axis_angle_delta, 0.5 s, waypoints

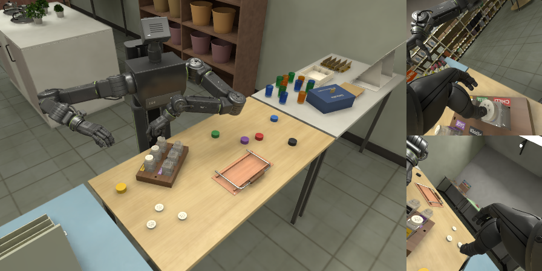R 399 -361 252, 39 32 -87, 66 56 50, 55, tips 13 6 105, 18 73 106, 3 73 105, -10 73 102, -23 75 92. L 291 -117 126, -1 -12 -99, 11 99 -12, 46, tips 13 -10 105, 20 -69 106, 5 -68 106, -8 -34 56, -18 -33 50. Base. Camera 1330 -464 970, -68 40 -61, 49 87 2

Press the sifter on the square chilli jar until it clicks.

right position: 0.0 0.0 0.0; gripper: 5.5; thumb: 0.0 0.0 0.0; index: 0.0 0.0 0.0; middle: 0.0 0.0 0.0; ring: 0.0 0.0 0.0; little: 0.0 0.0 0.0
left position: -0.1 -0.6 -1.6; rotation: -1.00 0.04 -0.02 2.3; gripper: 4.6; thumb: 0.0 -0.1 0.0; index: 0.0 0.0 0.0; middle: 0.0 0.0 0.0; ring: 0.0 0.0 0.0; little: 0.0 0.0 0.0
base: 0.0 0.0 0.0
